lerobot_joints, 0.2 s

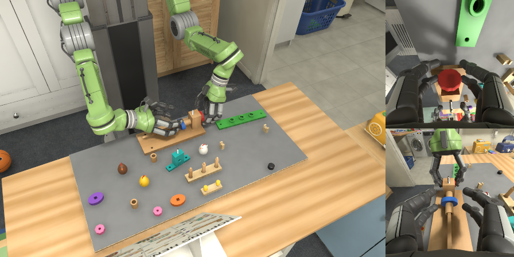R joints 3 -23 72 27 101 -106 20, 453 15 99, -1 92 -38, 100 1 0, 52, tips 18 -35 147, 18 33 147, -18 34 146, -18 -33 147. L joints 4 -17 42 81 66 -129 -136, 450 143 52, 5 -32 -95, 100 -3 7, 36, tips 18 26 147, 18 -26 146, -18 -30 147, -18 30 147. Torso joints 757. Base. Camera 1131 -249 869, -59 30 -75, 43 90 2
{"right_j1.pos": 2.9, "right_j2.pos": -22.6, "right_j3.pos": 71.9, "right_j4.pos": 26.7, "right_j5.pos": 101.0, "right_j6.pos": -106.2, "right_j7.pos": 19.7, "right_grip.pos": 41, "right_thumb_x.pos": 18.3, "right_thumb_y.pos": -34.6, "right_thumb_z.pos": 146.7, "right_index_x.pos": 18.4, "right_index_y.pos": 33.5, "right_index_z.pos": 147.0, "right_middle_x.pos": -18.4, "right_middle_y.pos": 33.9, "right_middle_z.pos": 146.4, "right_ring_x.pos": -18.4, "right_ring_y.pos": -33.4, "right_ring_z.pos": 146.6, "left_j1.pos": 4.3, "left_j2.pos": -17.3, "left_j3.pos": 41.8, "left_j4.pos": 80.8, "left_j5.pos": 65.7, "left_j6.pos": -128.8, "left_j7.pos": -135.7, "left_grip.pos": 29, "left_thumb_x.pos": 18.4, "left_thumb_y.pos": 26.1, "left_thumb_z.pos": 146.6, "left_index_x.pos": 18.4, "left_index_y.pos": -26.1, "left_index_z.pos": 146.4, "left_middle_x.pos": -18.4, "left_middle_y.pos": -30.3, "left_middle_z.pos": 146.9, "left_ring_x.pos": -18.4, "left_ring_y.pos": 30.5, "left_ring_z.pos": 147.0, "t1.pos": 756.8, "forward.pos": 0.0, "left.pos": 0.0, "turn_left.pos": 0.0}

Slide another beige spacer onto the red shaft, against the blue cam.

{"right_j1.pos": 1.3, "right_j2.pos": -15.5, "right_j3.pos": 75.2, "right_j4.pos": 23.8, "right_j5.pos": 96.0, "right_j6.pos": -114.4, "right_j7.pos": 27.8, "right_grip.pos": 47, "right_thumb_x.pos": 18.3, "right_thumb_y.pos": -38.4, "right_thumb_z.pos": 146.7, "right_index_x.pos": 18.4, "right_index_y.pos": 37.8, "right_index_z.pos": 147.0, "right_middle_x.pos": -18.4, "right_middle_y.pos": 38.5, "right_middle_z.pos": 146.3, "right_ring_x.pos": -18.4, "right_ring_y.pos": -37.7, "right_ring_z.pos": 146.5, "left_j1.pos": 4.2, "left_j2.pos": -17.1, "left_j3.pos": 41.7, "left_j4.pos": 80.6, "left_j5.pos": 65.7, "left_j6.pos": -128.7, "left_j7.pos": -135.7, "left_grip.pos": 29, "left_thumb_x.pos": 18.4, "left_thumb_y.pos": 26.3, "left_thumb_z.pos": 146.7, "left_index_x.pos": 18.4, "left_index_y.pos": -26.4, "left_index_z.pos": 146.8, "left_middle_x.pos": -18.4, "left_middle_y.pos": 9.6, "left_middle_z.pos": 130.0, "left_ring_x.pos": -18.4, "left_ring_y.pos": -9.6, "left_ring_z.pos": 130.1, "t1.pos": 756.8, "forward.pos": 0.0, "left.pos": 0.0, "turn_left.pos": 0.0}
